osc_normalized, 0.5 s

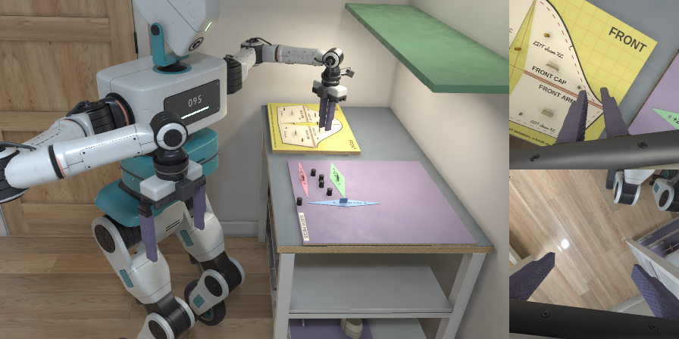R 349 -269 167, 0 0 -100, 0 100 0, 128. L 212 614 87, 0 0 -100, 96 -27 0, 22. Base. Camera 941 -781 795, -52 69 -51, 79 62 3

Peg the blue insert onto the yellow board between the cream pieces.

[0.000, 0.000, 0.000, 0.000, 0.000, 0.000, -1.00, 0.153, -0.185, 0.004, -0.007, 0.002, -0.577, 0.65, 0.000, 0.000, 0.000]
